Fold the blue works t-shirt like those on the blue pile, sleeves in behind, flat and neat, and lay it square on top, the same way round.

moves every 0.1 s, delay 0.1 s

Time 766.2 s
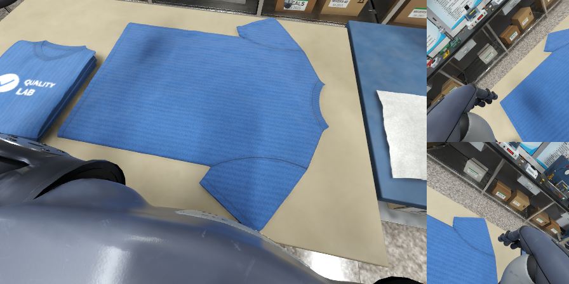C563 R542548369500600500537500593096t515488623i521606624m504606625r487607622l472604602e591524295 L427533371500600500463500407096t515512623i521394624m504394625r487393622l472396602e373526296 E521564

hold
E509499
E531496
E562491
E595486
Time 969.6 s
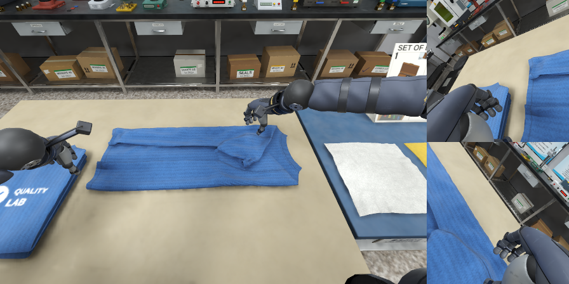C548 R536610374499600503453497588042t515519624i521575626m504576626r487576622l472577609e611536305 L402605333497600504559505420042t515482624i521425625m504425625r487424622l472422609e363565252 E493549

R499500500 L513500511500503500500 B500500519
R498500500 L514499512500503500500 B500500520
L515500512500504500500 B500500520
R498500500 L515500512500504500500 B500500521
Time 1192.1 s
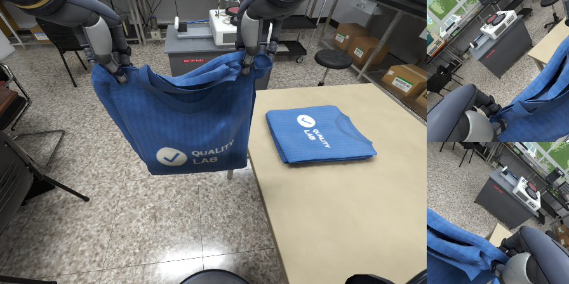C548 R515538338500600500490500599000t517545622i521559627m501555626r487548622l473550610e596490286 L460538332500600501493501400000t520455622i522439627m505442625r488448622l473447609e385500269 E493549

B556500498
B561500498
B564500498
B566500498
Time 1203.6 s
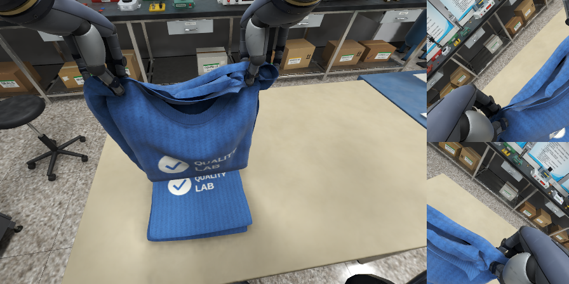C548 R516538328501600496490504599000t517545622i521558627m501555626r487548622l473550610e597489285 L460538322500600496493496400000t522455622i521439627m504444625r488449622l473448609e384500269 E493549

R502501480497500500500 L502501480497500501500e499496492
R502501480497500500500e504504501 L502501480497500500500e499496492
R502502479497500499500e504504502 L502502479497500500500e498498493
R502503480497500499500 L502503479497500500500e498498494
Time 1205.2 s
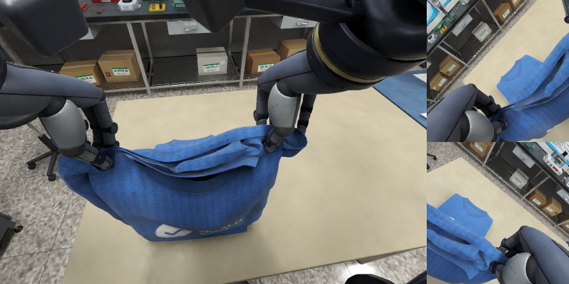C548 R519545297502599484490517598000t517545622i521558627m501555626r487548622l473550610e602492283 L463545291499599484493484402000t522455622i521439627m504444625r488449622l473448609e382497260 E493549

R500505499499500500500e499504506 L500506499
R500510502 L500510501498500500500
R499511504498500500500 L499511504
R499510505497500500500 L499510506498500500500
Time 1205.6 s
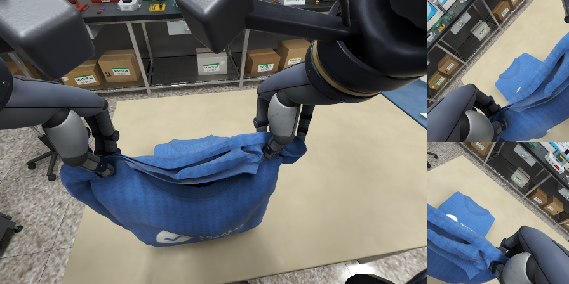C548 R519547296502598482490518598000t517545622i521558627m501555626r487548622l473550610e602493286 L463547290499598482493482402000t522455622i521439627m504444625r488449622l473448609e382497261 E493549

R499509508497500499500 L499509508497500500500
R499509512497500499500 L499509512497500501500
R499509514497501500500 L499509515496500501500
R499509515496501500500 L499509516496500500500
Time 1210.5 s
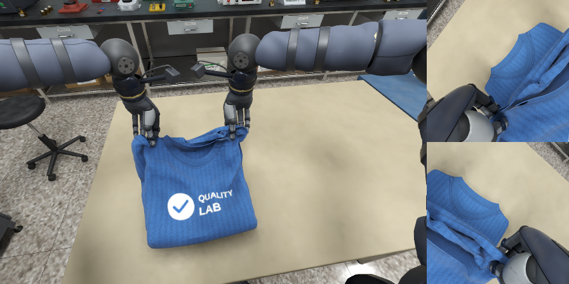C548 R514594348505581442493559581000t517545622i521558627m501555626r487548622l473550610e585524319 L457594343496581442494442419000t522455622i521439627m504444625r488449622l473448609e397523300 E493549

R499511513497500500500e490505505 L497511513497499500500
R498511514497500500500e489505505 L497511513497499500500
R498511515498500500500e489509506 L498510514498499500500
R499511514498500500500 L498511514498499500500
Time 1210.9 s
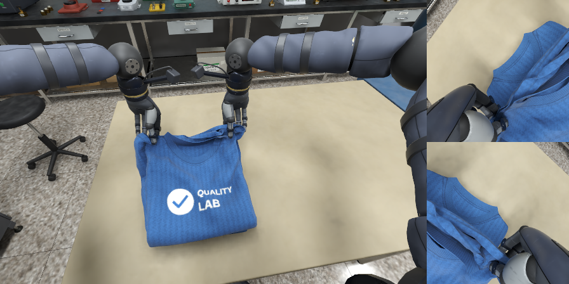C548 R513599354506578438493562578000t517545622i521558627m501555626r487548622l473550610e580527322 L456599348497579438495438421000t522455622i521439627m504444625r488449622l473448609e400527303 E493549

R499510513498500500500 L498511513497499500500
R498510512498499500500 L497510512497500501500
R498511511497499499500 L497510511498500501500
R499510511497500499500 L498511509498499500500
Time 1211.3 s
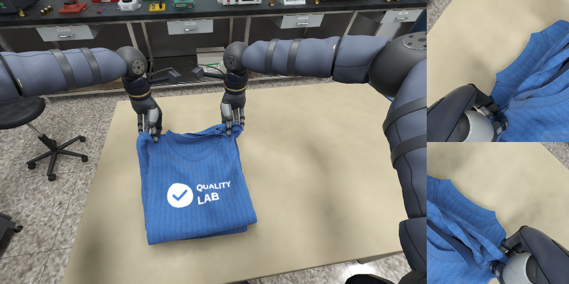C548 R513603360506576436492565576000t517545622i521558627m501555626r487548622l473550610e575532325 L455603354497576435496435424000t522455622i521439627m504444625r488449622l473448609e404531307 E493549

R499510509498500500500 L498511508498499500500
R499510508498500500500 L499510507498499500500
R499511506498500500500 L499510506497499500500
R499510505498500500500 L499510505497499500500
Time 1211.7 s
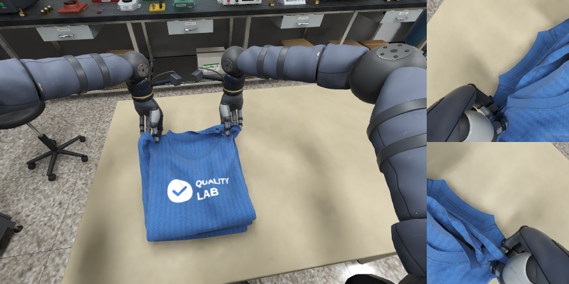C548 R513608364507573432493568573000t517545622i521558627m501555626r487548622l473550610e570537327 L454608358498574432497432426000t522455622i521439627m504444625r488449622l473448609e408536310 E493549

R499509505498500499500 L499509505498499500500
R499506504498500499500 L499506504499499500500
R500503501
L500501500
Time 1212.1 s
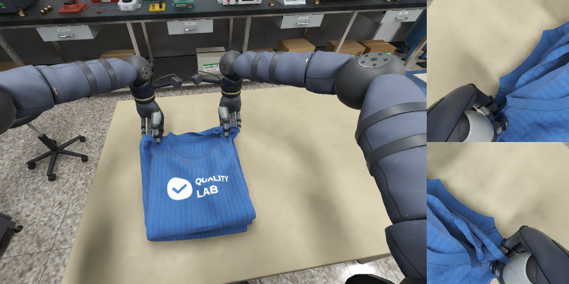C548 R512612366507571430493571571000t517545622i521558627m501555626r487548622l473550610e567540328 L454612360499571430499430429000t522455622i521439627m504444625r488449622l473448609e411539311 E493549

hold
hold
hold
L500500500499500500500
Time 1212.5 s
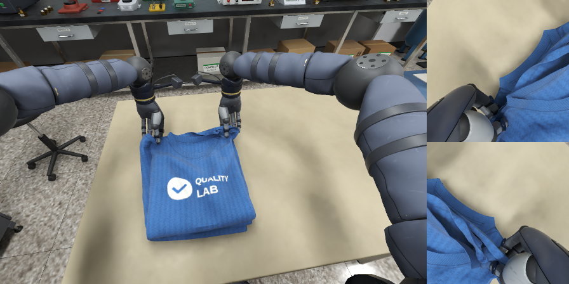C548 R512612366507571430493571571000t517545622i521558627m501555626r487548622l473550610e567540328 L454612360499571430499430429000t522455622i521439627m504444625r488449622l473448609e411540311 E493549

R500500500
hold
hold
R500500500
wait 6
R500501500499500500500 L499501500
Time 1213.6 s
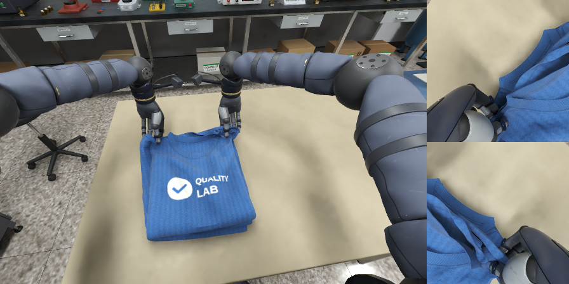C548 R512612366507571430493571571000t517545622i521558627m501555626r487548622l473550610e567540328 L454612360499571429499429429000t522455622i521439627m504444625r488449622l473448609e411540312 E493549

R500502501 L499502500
R500504501499500500500 L500504501499500500500
R500504501499500500500 L500504501498500500500
R500505501499500500500 L500504501
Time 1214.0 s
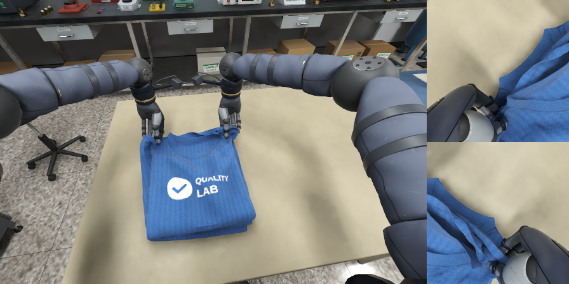C548 R512613366507570429493572570000t517545622i521558627m501555626r487548622l473550610e566541328 L454613360499570429498428430000t522455622i521439627m504444625r488449622l473448609e412541312 E493549

R500505500499500500500 L500504501499500500500
R500504500499500500500 L500504500499500500500
R500502501499500500500t504534479 L500503500499500500500t499467480e504500502
R500501500t502524487i498480491m503492495r500504500l499504500 L500501500t498477488i499522491m500506497r500496500l499496500
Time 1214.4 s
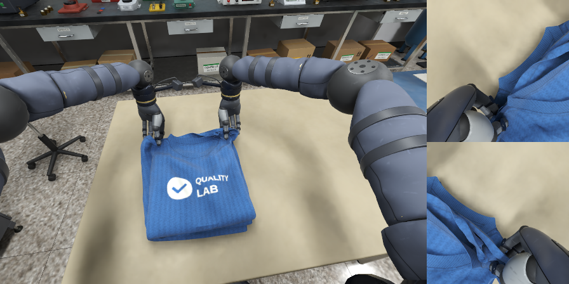C548 R512615366507569428493573568000t517545622i521558627m501555626r487548622l473550610e565543328 L453615360499569427499427431000t522455622i521439627m504444625r488449622l473448609e413542312 E493549

R500499498t499502498i499495497m502502498r500511501l499508500 L500499499t495499498i500507496m500497499r500492500l500493500
R501498498t498486502i501506499m502509499r500515501l499516500 L500498498t493515502i500497498m500491500r500486500l499487500
R500498498t499483502i503507499m501510499r501510499l500512500 L500498498t493518502i501496498m500491500r500491499l500489500
R500498498t499482502i502508500m501509500r500508499 L500498498t493517502i501494500m500493501r500492500
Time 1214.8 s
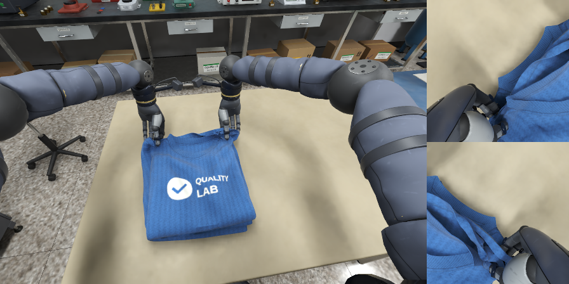C548 R512614366507568428493573568007t516539623i520560625m503560625r487559623l471561610e565543328 L453614360499568427499427432008t518462623i521439625m504438624r488439622l472438609e413541312 E493549

R501498499t500491501i500504500m501504500r500505499l501504500 L501498498t497509501i500496501m500497501l501496500
R501498499t500498500 L501498498t500502501i500499501m500500501
R500498498t500502500i500499500m500499500 L501498498t501498500m500501500
Ri500499500 L500498499
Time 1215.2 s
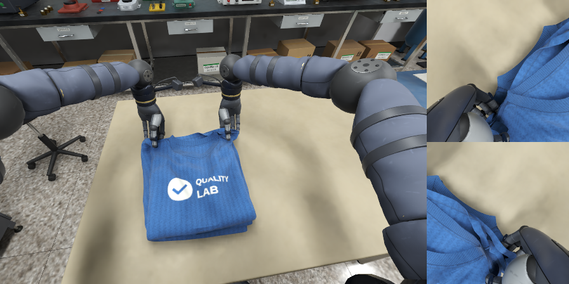C548 R513614365507569428493573568025t515526624i521566625m505567625r487566621l472567610e566543328 L454614359499568427499427432025t514474625i521434626m504434626r488434622l473433609e412541312 E493549

hold
R500500502 L499500503
R499500505501500500500 L499500505501500500500
R499500507502500500500 L500500506502500500500
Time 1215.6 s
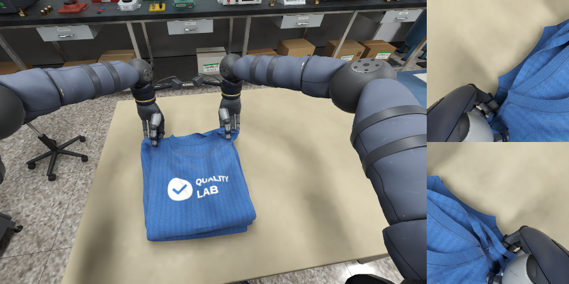C548 R512613366507569428493573568023t515528624i521566625m504566625r487566621l472567610e566542328 L453613360499569427499427431023t515472624i521434626m504435625r488434622l473433609e413541312 E493549

R499499507503500500500e497497500 L499499507503500500500
R499499507503500500500e496495500 L499499507503500500500
R499499507503500500500 L499499507503500500500
R498500507503500501500 L499500507503500500500
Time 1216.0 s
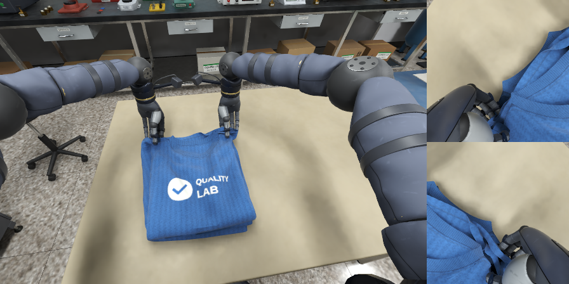C548 R512614369507571430493570571023t515528624i521565625m504566625r487566621l472567610e564542328 L453613363499571430499430429023t515472624i521434626m504435625r488434622l473433609e413541312 E493549

R499500507503500501500 L499500507504500500500
R499499506504500501500 L499500506505500500500
R499499505505500501500 L499499506505500500500
R499499505506500500500 L499499505505500500500
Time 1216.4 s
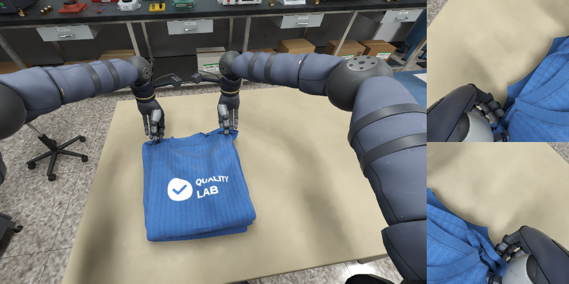C548 R511614372506575435492566575022t515528624i521565625m504566625r487566621l472567610e564541328 L453614366499576435498435424023t515472624i521434626m504435625r488434622l473433609e413541312 E493549

R499500505506500500500 L500499505506500500500
R499500504506500501500 L499500504506500500500
R500499505506500501500 L499500505506500500500
R500499505506500501500 L499500505506500500500
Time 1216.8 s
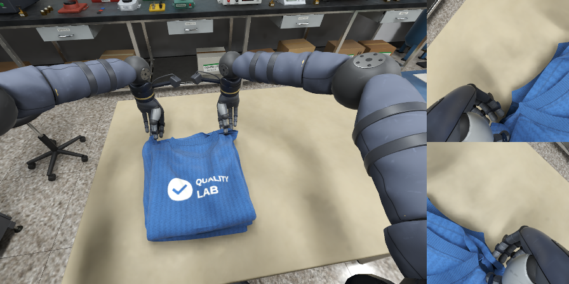C548 R511614375506581442492559581022t515528624i521565625m504566625r487566621l472567610e566540328 L452614369499581441498441419023t515472624i521434626m504435625r488434622l473433609e411539311 E493549

R500500505506500501500 L499499505506500500500
R499500506506500501500 L499499506506500500500
R499499507506500501500 L499499507506500500500e498494498
R499498508506500501500 L499498508506500500500
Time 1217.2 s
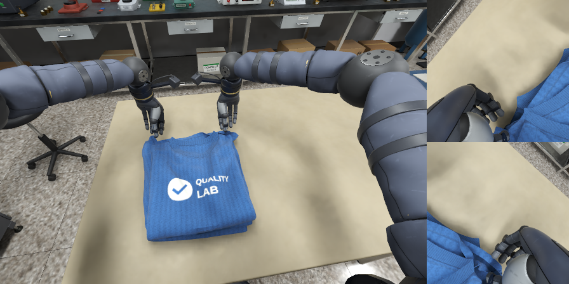C548 R511614378505586449491551586022t515528624i521565625m504566625r487566621l472567610e568539328 L452614372499586449498449414023t515472624i521434626m504435625r488434622l473433609e409538310 E493549

R499497509507500500500 L499497509506500500500
R499496509506500500500 L498497509506500500500
R498496508506500501500 L498496508507500500500
R499496507506500501500 L499496506506500500500
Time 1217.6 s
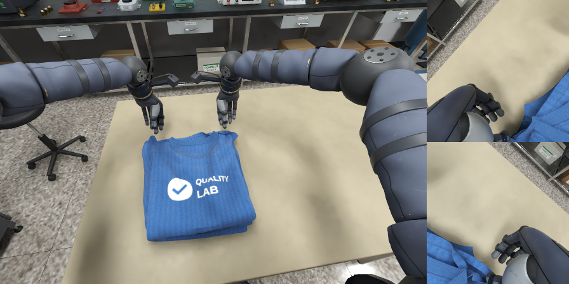C548 R510613382505590458491543590022t515528624i521565625m504566625r487566621l472567610e568537327 L451613376499590457498457410023t515472624i521434626m504435625r488434622l473433609e408537310 E493549

R500496504505500501500 L500495504505500500500
R500495503503500501500 L500495503504500500500
R499494502502500500500e499493499 L499494503
R499492503502500500500 L499493502501500500500
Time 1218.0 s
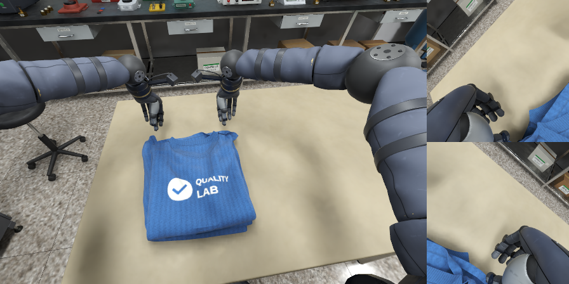C548 R510611384504593463490537593022t515528624i521565625m504566625r487566621l472567610e569536327 L451611378499593464498464407023t515472624i521434626m504435625r488434622l473433609e406535309 E493549

R499492502502500500500 L499492502502500500500
R500492501 L500492501
R500491501502500500500 L501491501502500500500
R500490501 L500490501
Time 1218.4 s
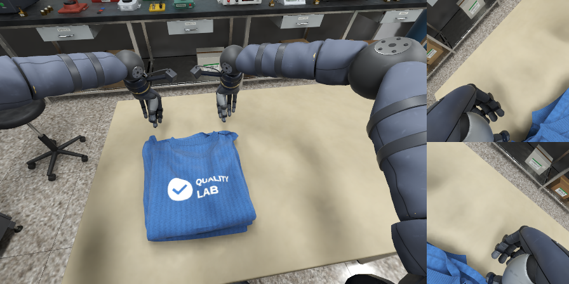C548 R510607385504594466490534593022t515528624i521565625m504566625r487566621l472567610e569534326 L451607379499594466498466406023t515472624i521434626m504435625r488434622l473433609e406534308 E493549

R500490500501500500500 L499490501501500500500
R500491500501500501500 L500491501501500500500
R500491501 L500491500501500500500
R500491501501500500500 L500491500501500500500
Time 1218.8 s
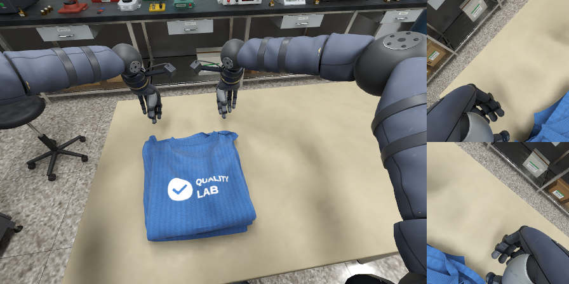C548 R510603385503595468490532594022t515528624i521565625m504566625r487566621l472567610e571532326 L451603380499595468498468405023t515472624i521434626m504435625r488434622l473433609e405532308 E493549

R500491500 L500492500501500500500
R500495499501500500500 L500495499501500500500
hold
R501500500 L500500500
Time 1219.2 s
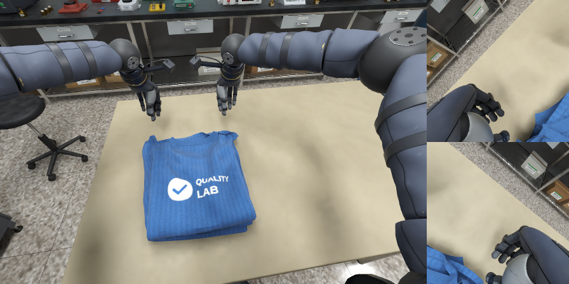C548 R510600386503595469490531595022t515528624i521565625m504566625r487566621l472567610e571530325 L451600379499595469498469405023t515472624i521434626m504435625r488434622l473433609e405530307 E493549

hold
hold
hold
R503500500t500505500i500495500m500496500r500496500l500494500 L499501500498499500500t500502500i500498500m500498500r500498500l500498500
R507501500 L499502500497499500500
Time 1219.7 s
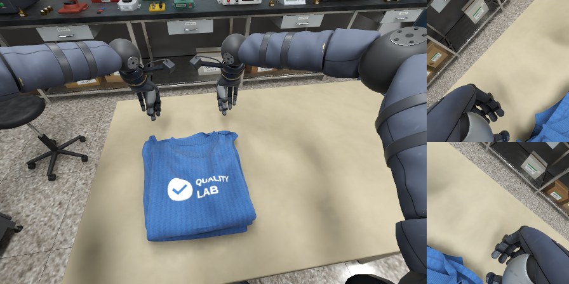C548 R510600386503595469490531595022t515528624i521565625m504566625r487566621l472567610e571530325 L451600380499595469498469405023t515472624i521434626m504435625r488434622l473433609e405530307 E493549

R510502499499500500500t500505500i500495500m500496500r500496500l500494500 L499503500496499500500
R512503499t500505500i500495500m500496500r500496500l500494500 L499504500495499500500l500499500
R513503499t500504500i500495500m500496500r500496500l500494500e508498498 L498505500494499500500
R513504498499500500500t500504500i500495500m500496500r500496500l500494500 L497505500494499500500
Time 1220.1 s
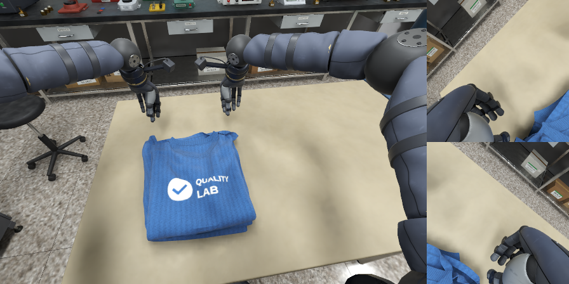C548 R514601385503595468490532594012t515534624i521560625m504561625r487561621l472560610e574530325 L450602379500593463500463407026t514474624i521432626m504433625r488432622l473431609e406532308 E493549

R513504497t500505500i500494500m500495500r500495500l500495499 L497506499493498500500e509504505
R514506496499500500500t500505500i500494500m500495500r500495500 L498506499493498499500e510504506
R514506496t500505500m500495500r500495500 L498506499493498499500
R513507496499500499500t500504500m500495500r500495500 L498507499492498500500
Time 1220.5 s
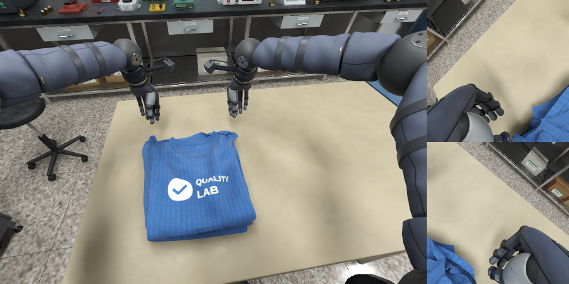C548 R520603384503594467490533594000t515539625i521553626m504555625r487556621l472553609e579530323 L449604379501589454502454411026t515474624i521432626m504433625r488432622l473430609e410534310 E493549

R511507495498500499500t500506498i499495498m500499499r500497500 L498507499492498500500
R510508494t502520492i499489495m500496498 L498507498492498500500
R509509493499500500500t503524489i499486494m500495497 L497507497492498500500
R509510493499500500500t502514494i499491496m500497499 L498506497493498499500
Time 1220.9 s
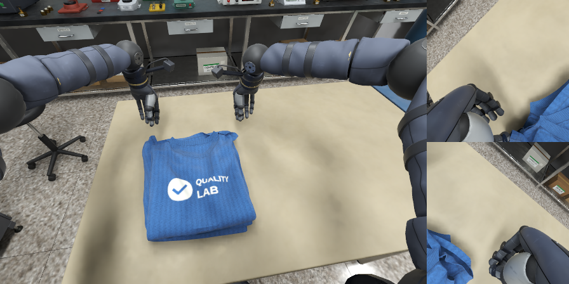C548 R525607382504594466490535593000t515543624i521551626m504552624r487551621l472553609e583531322 L448607378503582443504443418026t515474624i521432626m504433625r488432622l473430609e415539313 E493549

R508510493499500500500t501503499i499496498m500501500 L499506496494498499500
R507510493499500500500t501500500i498497499 L500506495494499499500
R506509493499500500500t501501499i499497499 L499506494494499500500
R504509493499500500500 L499505495494498500500
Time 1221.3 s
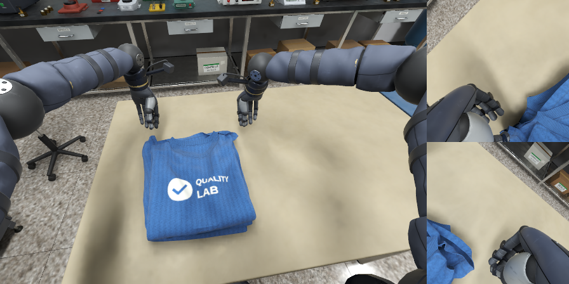C548 R529611379504593464490536593000t514544624i522552626m504552624r487551621l472553609e587533321 L448610376506576435506435424026t515474624i521432626m504433625r488432622l473430609e419542314 E493549

R503507494 L500504496495498500500
R502506495499500500500t500503499i500497499 L500504497497499500500
R501504497
L499500499499500500500
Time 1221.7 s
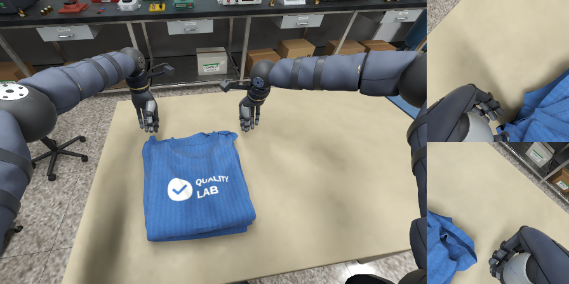C548 R530614376504593463490537592000t514543623i521552626m504552624r487551621l472553609e588535320 L448612374507571430507430429026t515474624i521432626m504433625r488432622l473430609e421545315 E493549

hold
hold
R500502500 L501500499
R500504499 L501501498
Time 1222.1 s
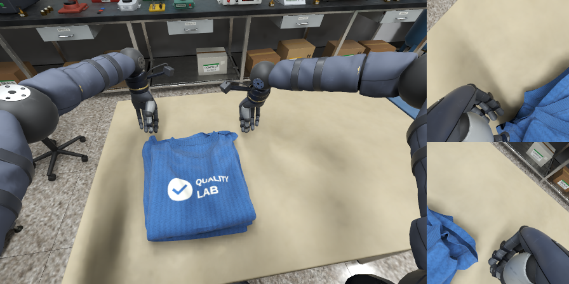C548 R530615376504593463490537592000t514543623i522552626m504552624r487551621l472553609e589535320 L447612373507571429507429430026t515474624i521432626m504433625r488432622l473430609e422546315 E493549

R500506498 L500502497
R500506498 L500503496
R500507498e499499500 L501503495
R500507498 L501503495
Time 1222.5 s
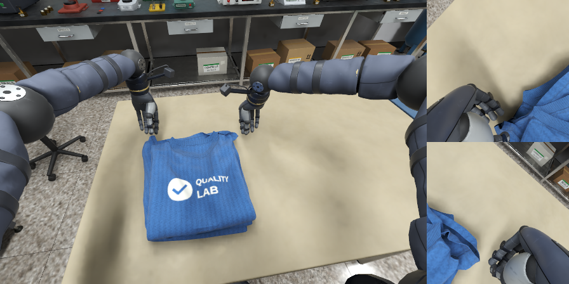C548 R530617375504593463490537592000t514543623i522552626m504552624r487551621l472553609e589536321 L448613372507571430508429430026t515474624i521432626m504433625r488432622l473430609e420545315 E493549

R499506499 L501503495
R499505499 L501504495
R498503499 L501504495
R497501499 L501503496
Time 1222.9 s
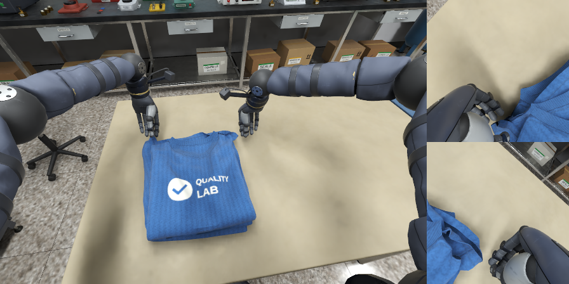C548 R530620375504593463490537592000t514543623i522552626m504552624r487551621l472553609e588536321 L448614370507571430507429430026t515474624i521432626m504433625r488432622l473430609e417545314 E493549

R496500499 L501502497
R495499499t501503499 L500502497t500497500i500503500m500502500r500502500l500502500
R494499499 L500501498t501493499i500506499
R494500499i499497499 Lt500497500i500505499m500503500r500504500l500503500
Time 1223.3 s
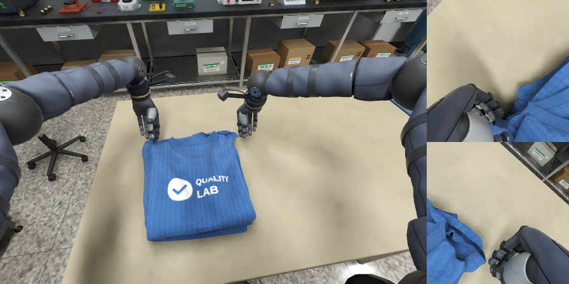C548 R528620374504593463490537592000t514543623i522552626m504552624r487551621l472553609e587536321 L449615369507571430507429430026t515474624i521433626m504433625r488433622l473431609e416545314 E493549

R494500499 Lt501494499i500505499r500507500l500507500
R494499499 Lt502484495i499509497m500505498
R493499499t501504500i499495499m500500501r500498500l500499500 Lt500498501i500502501m500505500r500503500l500504500
R493500499t503518493i499487495m500496498r500496500l500496500 Lt499501501i500502501r500503500l500503500
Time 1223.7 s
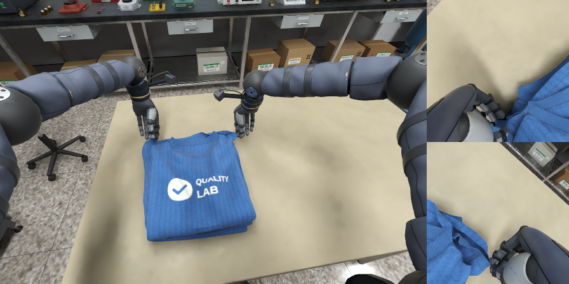C548 R525620374504593463490537592000t514543623i521552626m504552624r487551621l472553609e585536322 L449615368507571430508429430012t516465623i521440624m504436625r488439622l472437609e416545313 E493549

R493500499t505532483i498479490m501492496 Lt499505503m500503501
R493499499t507539475i497475487m501490494 Lt500494498i500504498m500502499r500505500l500505500
R493499499t507536477m501490495l501499500 Lt503476491i499513495m500506497r500505500l500505500
R493498499 Lt500497500i500504500m500505500r500506500l500506500
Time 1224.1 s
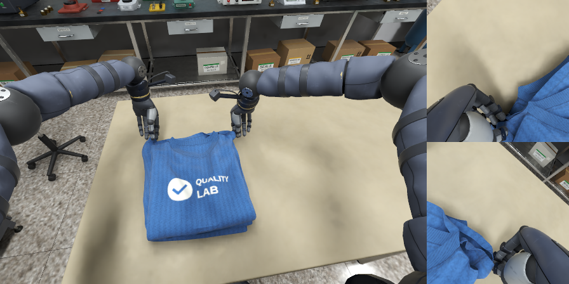C548 R522620374504593463490537592000t513548622i521550625m504552624r487547622l472549609e583536323 L449615368507571430508429430007t515464624i521443625m504441625r488442622l472440609e416545314 E493549

R494498499t508533479 Lt499506502i500498502m500503501r500506500l500506500
R494497499 Lt499507502i500496501m500502501r500506500l500506500
R494497499 Lm500504500r500505499l500505500
R494497500 Lm500505500
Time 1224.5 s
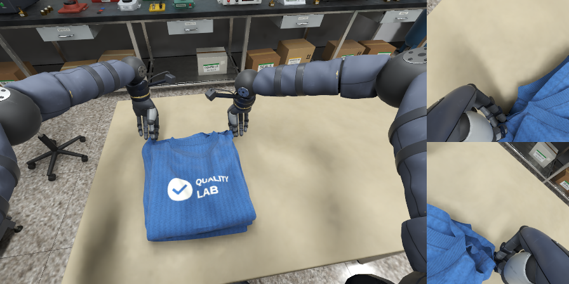C548 R519619373504593463490537592000t513550621i521549625m504552625r487547621l473549609e581536324 L449615368507571430508429430004t515463624i521444625m504445625r487450622l472448610e416545314 E493549

R495498500
R496498500 Lm500505500r500501500
R496497500 Lt501492498i500504499m500501499r500498500l501498500
R496497499 Lt503476491i500512496m500505497
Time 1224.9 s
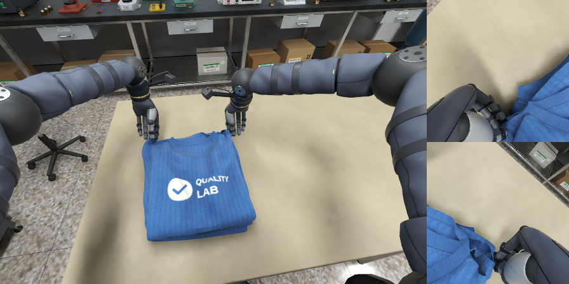C548 R517618373504593463490537592000t513550621i521549625m504552625r487547621l473549609e580536324 L449615368507571430507429430005t515465625i521441625m504450625r487453621l472451610e416545314 E493549

Lt505462481i499520492m501508495
R499500500 Lt505463478i499520491m501511494
Lt504468480r500501500
Lt504470481l500501500
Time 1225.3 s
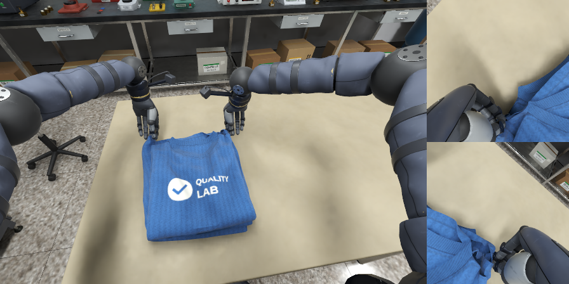C548 R516617373504593463490537592000t513550621i521549625m504552625r487547621l473549609e579536324 L449615368507571430507429430000t517453621i520445624m504450625r487451621l473449610e416545314 E493549

Li499520490m502511494
Lt504472482i499521490m502511494r500501500l500502500
Lt504472482r500501500
hold
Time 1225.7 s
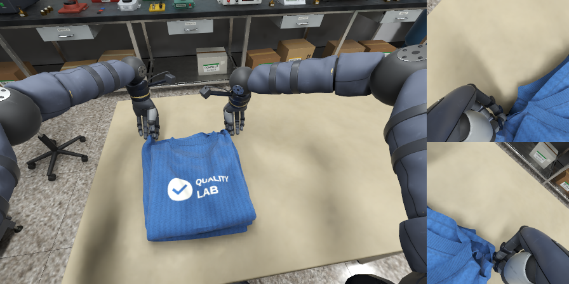C548 R516617373504593463490537592000t513550621i521549625m504552625r487547621l473549609e579536324 L449615368507571430508429430000t517450620i523445625m503452624r487452621l473450610e416545314 E493549

Lm500512493r500501500
Li497522489m499512493
hold
hold
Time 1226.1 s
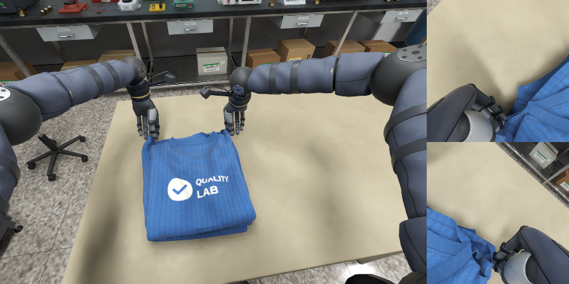C548 R516618373504593463490537592000t513550621i521549625m504552625r487547621l473549609e579536324 L449615368507571430508429430000t517449620i522444625m503453624r487453621l473451610e416545314 E493549

Lt504473483
hold
hold
Li498523489
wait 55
R502499500 L501500500
R504499501 L502500501
R506498502e502497499 L503500501
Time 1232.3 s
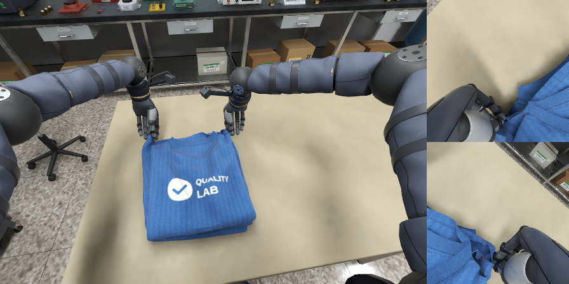C548 R516617373504593463490537592000t513550621i521549625m504552625r487547621l473549609e579536324 L449615368507571430507429430000t517449620i521443625m503453624r487453621l473451610e416545314 E493549

R507497502e503495498 L504501501
R508496502 L504501502
R509496502 L504500502
R509495502 L505500502e506499502
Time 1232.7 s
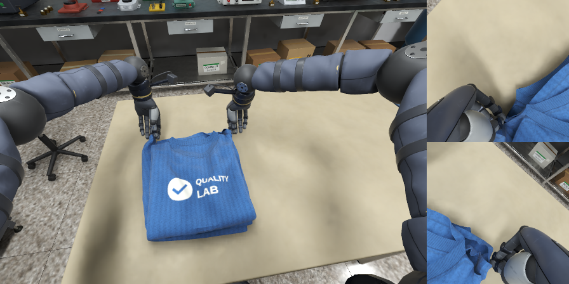C548 R519616374504593463490537592000t513550621i521549625m504552625r487547621l473549609e581534323 L450616369507571430507429430000t517449620i521443626m503453624r487453621l473451610e418545314 E493549

R508495501 L505501502e507498502
R508494501 L505502502
R508494501 L505501502
R508492501 L505500502
